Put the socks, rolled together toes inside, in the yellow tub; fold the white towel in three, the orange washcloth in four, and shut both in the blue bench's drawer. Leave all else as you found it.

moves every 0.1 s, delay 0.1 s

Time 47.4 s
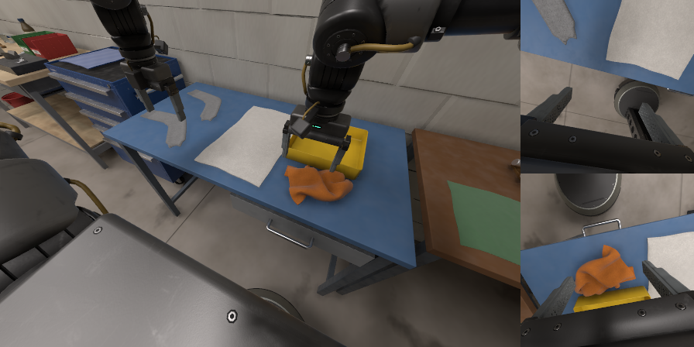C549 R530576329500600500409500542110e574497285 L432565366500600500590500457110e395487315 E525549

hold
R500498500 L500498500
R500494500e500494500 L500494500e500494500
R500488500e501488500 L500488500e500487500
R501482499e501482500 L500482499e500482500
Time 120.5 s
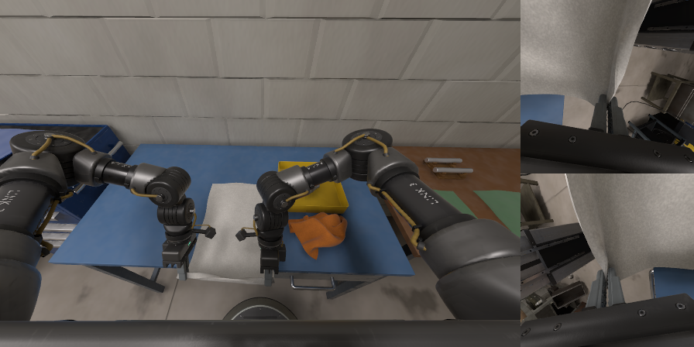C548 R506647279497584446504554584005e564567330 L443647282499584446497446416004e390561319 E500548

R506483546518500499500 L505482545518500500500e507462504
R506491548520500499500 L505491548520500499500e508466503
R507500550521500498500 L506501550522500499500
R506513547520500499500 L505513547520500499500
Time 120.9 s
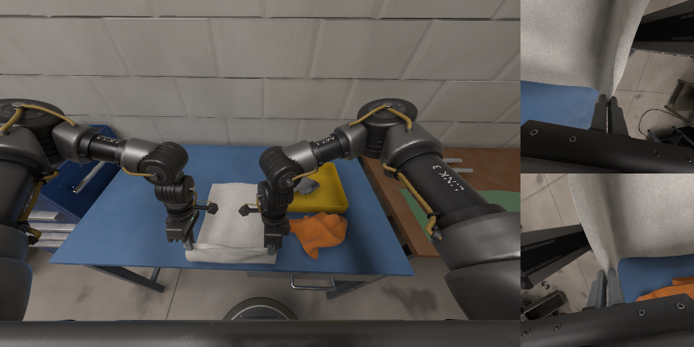C548 R509640299499595469504531595005e565551331 L446639302499595469497469405004e392546321 E500548

R504523544518500499500 L504522544518500500500
R503527537515500499500 L503528537515500500500
R503528529511500499500 L502529529512500499500
R503528519507500500500 L501528519507500499500
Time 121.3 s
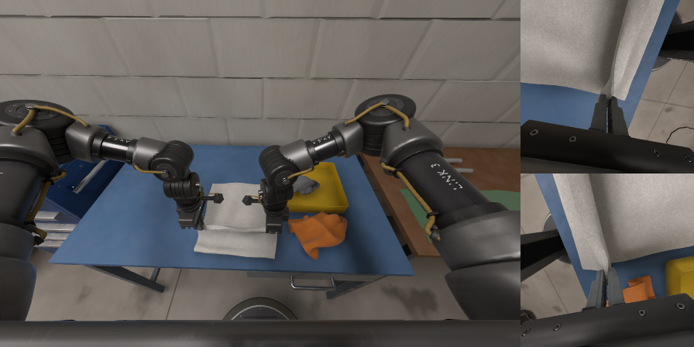C548 R510647317500600494505506600005e564551331 L447647320499600493497493400004e395550322 E500548

R501527513 L500526512503500500500
R501527509 L500526509
R501524508 L500524508
R501515505 L500515504
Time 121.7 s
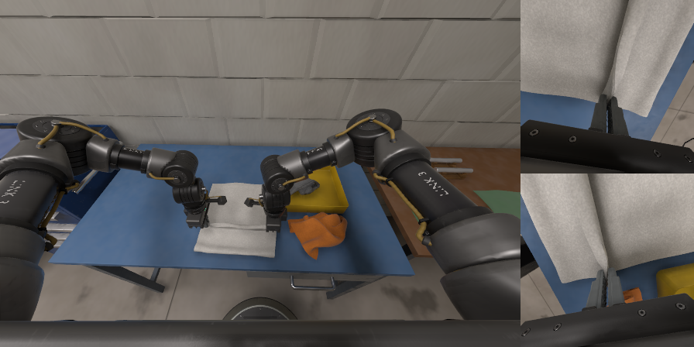C548 R511659324500600500505500600005e563559331 L448659327500600499497499400004e396558322 E500548

hold
L500500499
hold
hold
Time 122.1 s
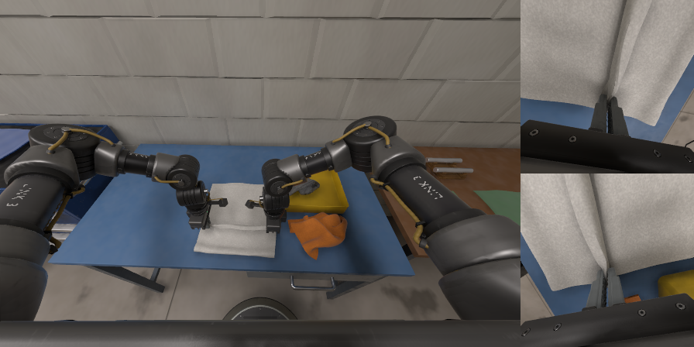C548 R511663325500600500505500600005e563562331 L448662328500600499497499400004e397561322 E500548

hold
R501500500
R502500500
hold
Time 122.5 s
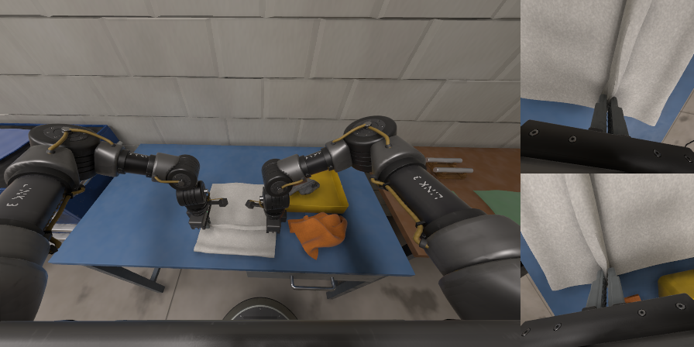C548 R511663325500600500505500600005e563562330 L448662328500600499497499400004e396561322 E500548

hold
R501501501500500499537 L500500501501500500538
R501501502 L500500503
R501500502500500500500 L500500503
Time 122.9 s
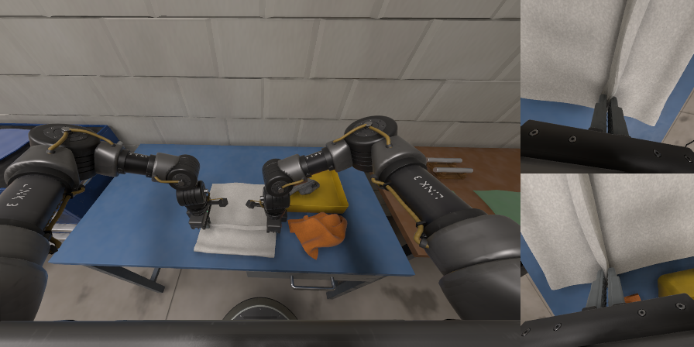C548 R512663326500600500505500600005e563562331 L448662329500600500497500400004e396561322 E500548

R500499503 L500500503
R500499506 L500499506
R500498510 L501498510
R500497515 L501497515
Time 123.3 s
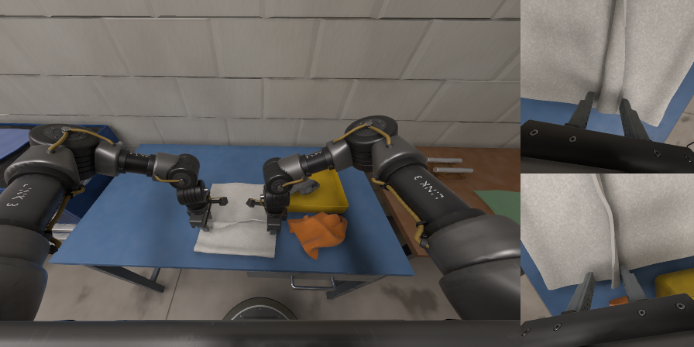C548 R512663327500600500505500600042e564562331 L448662330500600500497500400042e396561322 E500548

R501495520 L501495519
R501491522 L501491522
R501486523 L501486523
R501477524e500479501 L501477524
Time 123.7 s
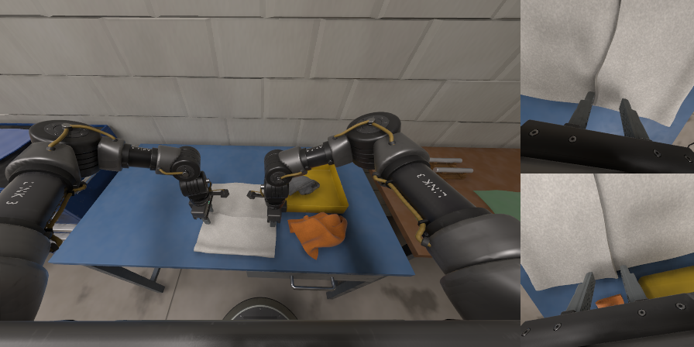C548 R512660335500600500505500600042e564559331 L448660338500600500497500400042e398559323 E500548

R501469526 L501469526
R500469529500500501500 L501470529
R500476534500500503500 L501476534
R499487543500499506500 L503487543499499500500
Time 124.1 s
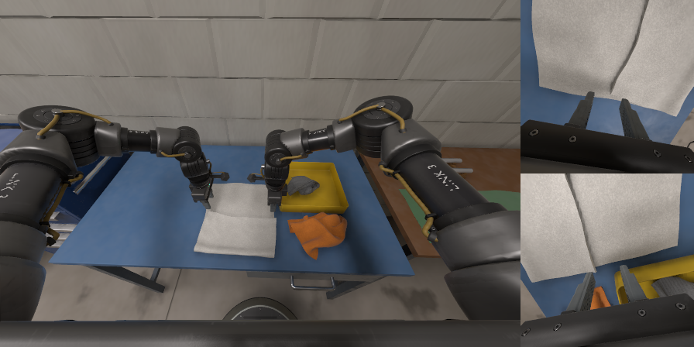C548 R512649347500600500505500600042e564550331 L448649350500600500497500400042e401552325 E500548

R497496550500499509500 L503497550
R497501553501499510500 L503501553500499501500
R497501550501499509500 L502502550
R498500530501499506500 L501501530501499500500
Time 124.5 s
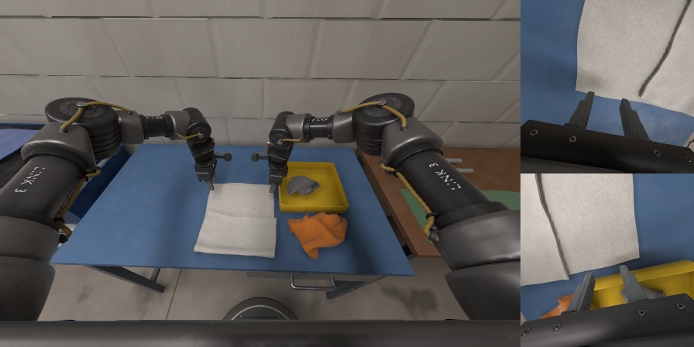C548 R511646367488599500503500600042e563550331 L449646370500600499498499400042e413551328 E500548

R499500510 L500500510
hold
hold
hold
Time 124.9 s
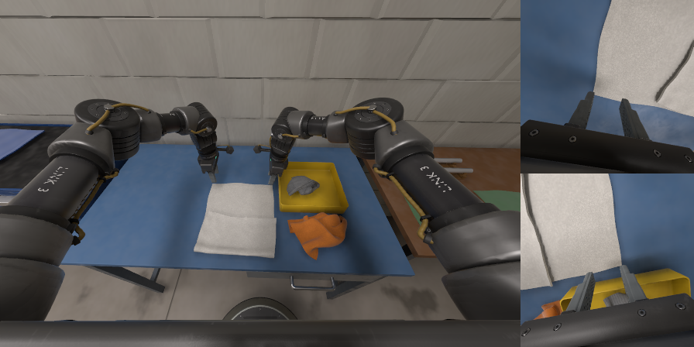C548 R511646375483599501502500600042e561552331 L450646378500600500499500400042e421552330 E500548

hold
L500501501
R500501500
hold
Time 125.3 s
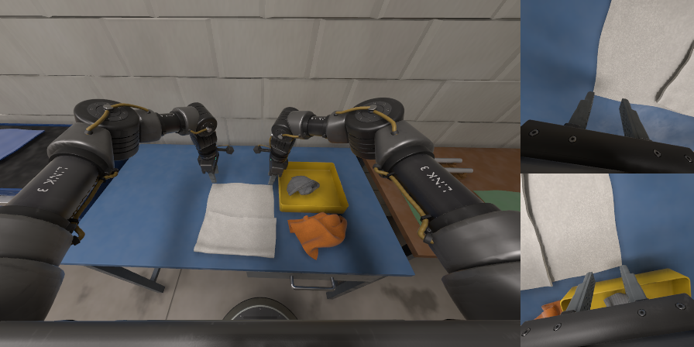C548 R511646375483599501502500600042e561552331 L450646378500600500499500400042e420552330 E500548

hold
hold
R498515504500501500508 L496516504500501500508
R496530508 L491532507e510519501
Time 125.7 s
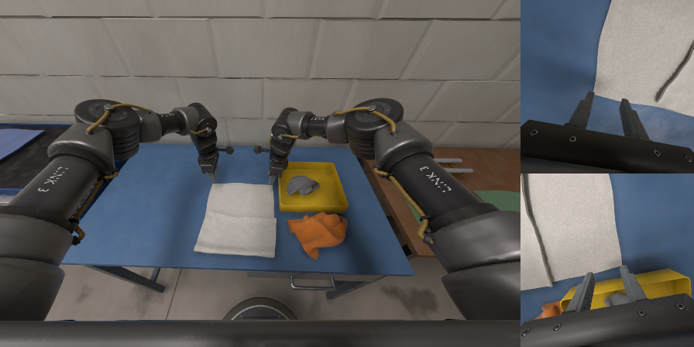C548 R511646375483599501502500600042e561553331 L450646378500600500499500400042e420552330 E500548

R495536509500501500500 L490538508500501500500
R495532509500501500500 L491533509500501500500
R497525505 L495525505
R499519502 L498518502
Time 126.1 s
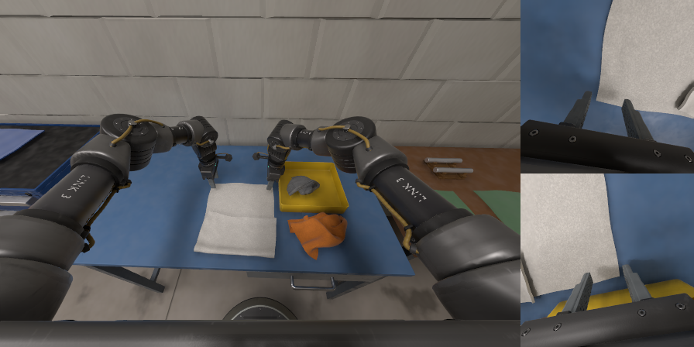C548 R509660378483599500504500600050e552564329 L446660381500600499497499400050e426562330 E500548

R500515500 L499514500
R500512500 L499512500
R500507501 L500508500
hold
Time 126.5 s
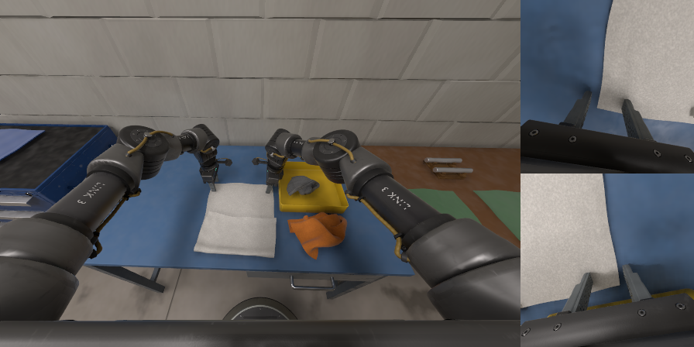C548 R509667379483598501504500600050e547570328 L445667382500600500497500400050e429568329 E500548

hold
hold
R500502500500500500460 L500503500500500500460
R500503500500500500460 L500502500500500500460
R500503501501500500460 L500502500500500500460
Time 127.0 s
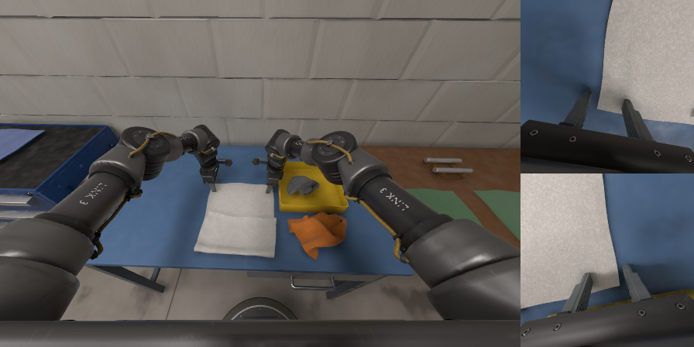C548 R509667379483598500504500600050e547570328 L445667382500600499497499400050e430568330 E500548

R500503501501500500460 L500502500501500500460
R500503501500500500490 L500503501501500500490
R500503501500500500490 L500503502500500500490
R500504501500500500495 L500503502500500500495
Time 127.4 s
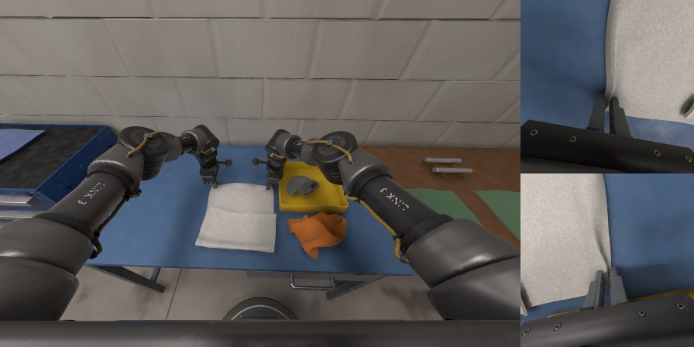C548 R509667379483598501504500600018e547570328 L445667382500600500497500400015e429568330 E500548

R500503500500500500490 L500502501500500500494
R500503500500500500493 L499503500
hold
hold
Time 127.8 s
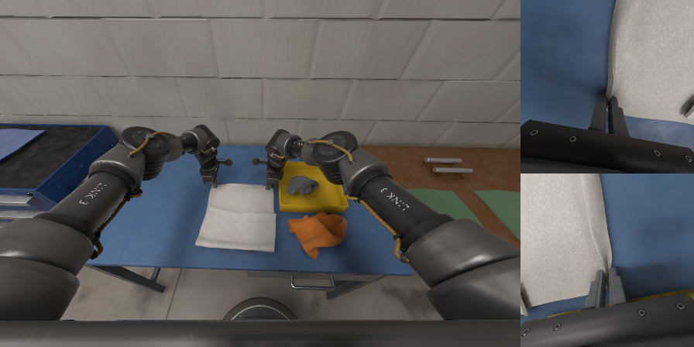C548 R509667379482598501505500600012e547570328 L445667382500600500496500400005e430568330 E500548

L499503500500500500490
hold
hold
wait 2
R500485493 L499484493
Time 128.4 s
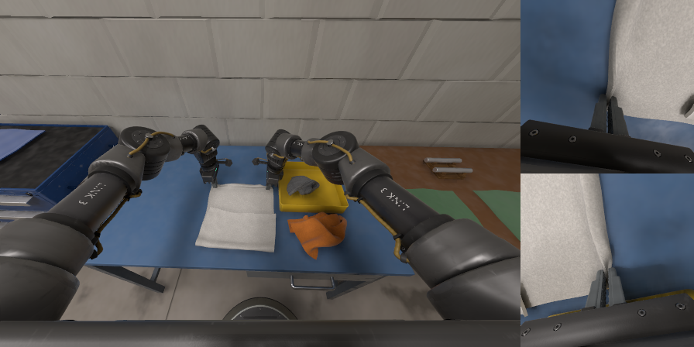C548 R509667379482598501505500600006e547570328 L445667382500600500496500400004e429568330 E500548

R500467485 L499466485
R500457479501500500500 L499457480501500500500
R500459472502500500500 L500458474502500500500
R500463468503500500500 L500462469503500500500e461469492
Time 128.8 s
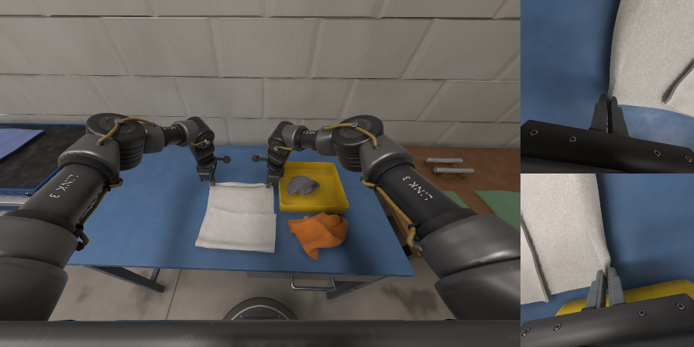C548 R509656373483598501505499600006e558560330 L445656376500600500497500400004e418558329 E500548

R499467465503500500500 L499467466503500500500e463471490
R499473463504500499500 L499473464504500500500
R499479461505500499500 L499478463506500500500
R499486457507500500500 L499486459507500500500
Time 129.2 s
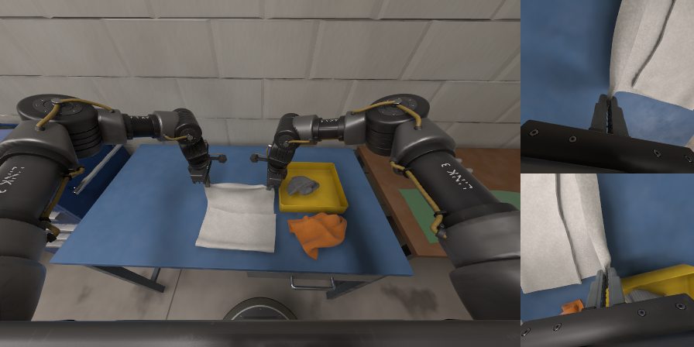C548 R508643359483598507505493600006e571549331 L445642363500600506497506400004e402547325 E500548

R498492456509499500500 L498492458508500499500
R500503457509499500500e497498500 L499502459509501499500
R499511459509500500500e488504501 L499510461510501500500e489508495
R499519462509500499500 L499519463510500500500e498513500
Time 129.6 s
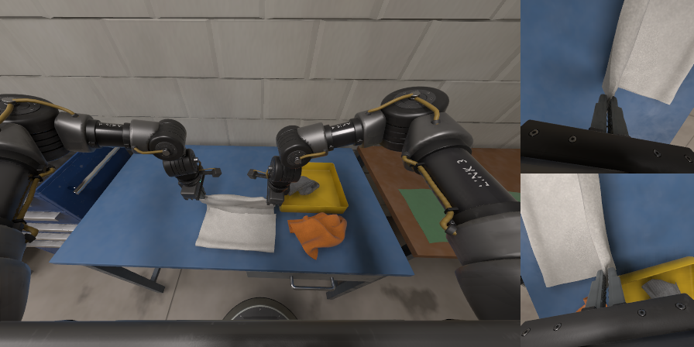C548 R508639341483597520504481598006e574546331 L444639345500598518496518402004e391545320 E500548

R499524465509500499500 L500523466509500500500
R499526471508500500500 L500525472508500500500
R499525477507500500500 L500525478507500500500
R500524485505500499500 L500524486506500500500
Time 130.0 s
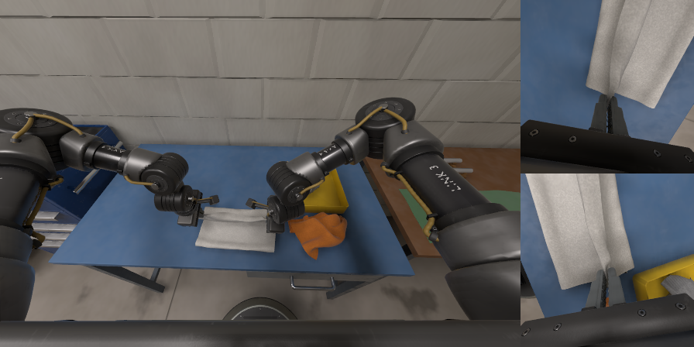C548 R507648325484593532504468595006e565554331 L444648331500595531496531405004e392553320 E500548

R500524490504500499500 L500524490505500500500
R500524492504500500500 L500524492504500500500
R500522492504500500500 L500522493504500500500
R500513495503500500500 L500513495
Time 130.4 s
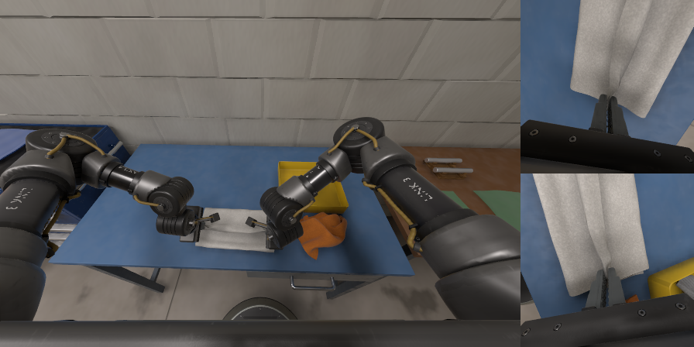C548 R507659320484591539504462592006e557564330 L444658325500592538497538408004e394565320 E500548

R501505498
hold
L500500500
L500500501501500500500
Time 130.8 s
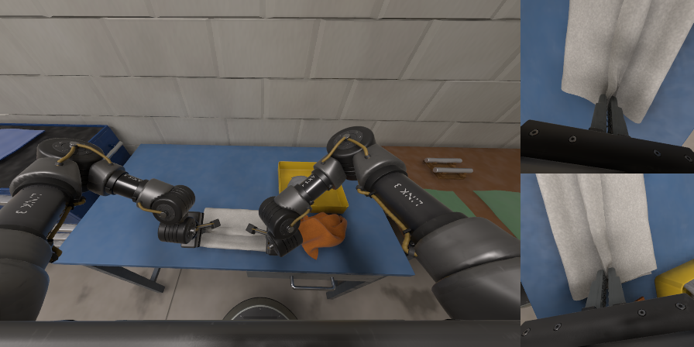C548 R507662319484590541504459591006e556568329 L444662324500592540497540408004e394569320 E500548

hold
hold
R500499499 L500500499
hold
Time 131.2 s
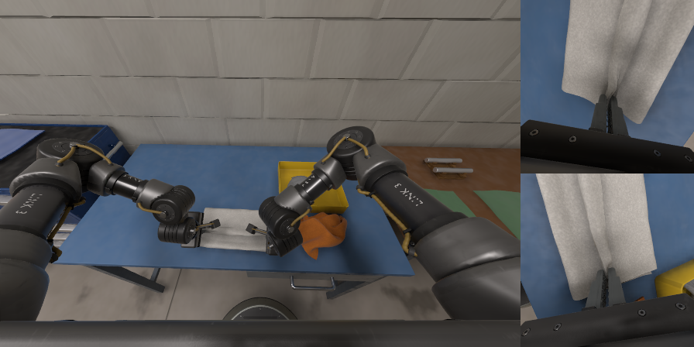C548 R507662319484590541504459591006e556568329 L444662324500591541497541409004e394569320 E500548

hold
hold
R499500499500500500534 L500500499500500500536
R500500498 L500500498
R500500497 L500500497
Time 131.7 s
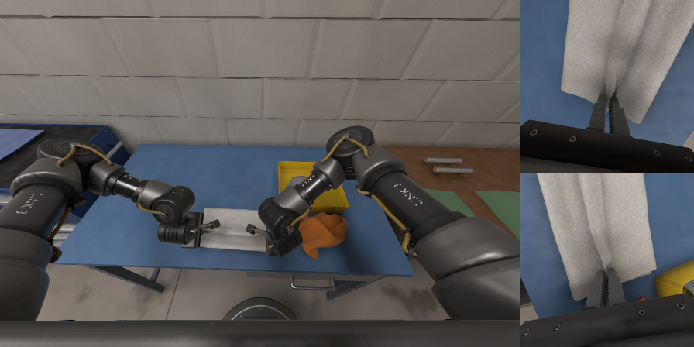C548 R507662318484590541504459591007e555568329 L444662324500591541497541409015e394569320 E500548

R500499495 L500500496499500500500
R500499490496500500500 L500499490496500500500
R500498484491500500500 L500498484491500500500
R500497480488500500500 L500497479488500500500e500489502
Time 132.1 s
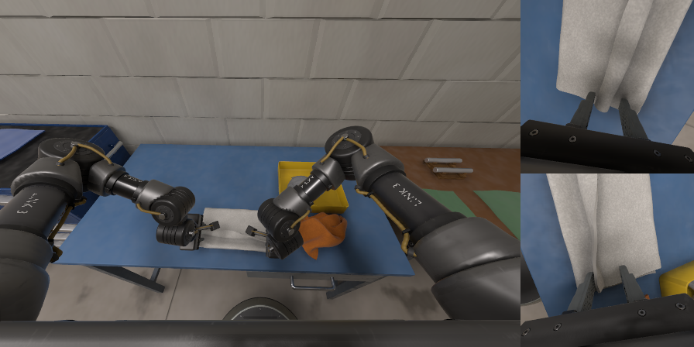C548 R507662315484591537504463593040e555568329 L444662320500593537497537407040e394569320 E500548

R500495477485500501500 L500494477485500500500
R499486478483500501500 L500485479483500500500
R500476482482501501500 L501476483482500501500
R506473488483505500500 L509473491484501500500
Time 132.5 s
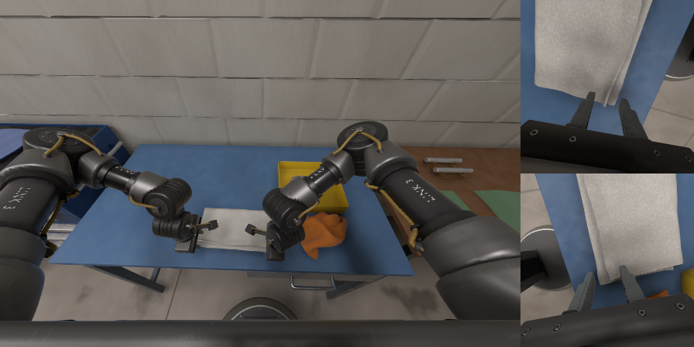C548 R507657306483597516505485599040e560565330 L444657312500599515497515401040e393563320 E500548

R514477493485510499500 L520476499488502498500
R523486498490517498500e523483500 L533484508493503496500
R529494501493523496500 L542491514498505495500
R532498502494526495500 L547495516500505495500
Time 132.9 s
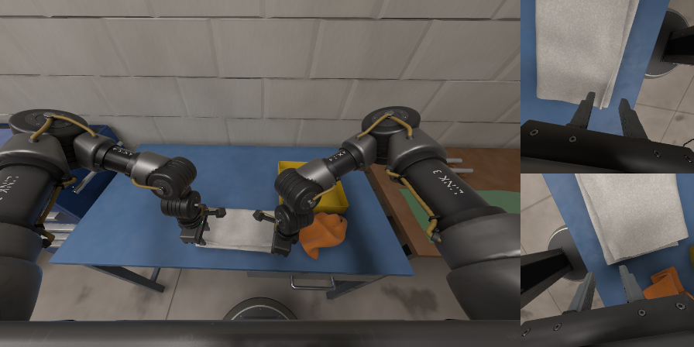C548 R514649304486599501524503597040e571556331 L454648312504600500493501400040e396553323 E500548

R533499502495526495500 L546496515500505495500e533498511
R533499501495525495500 L546496515501505494500
R532498500495525495500 L547495516501505494500
R531498501496525495500 L546495515501505494500
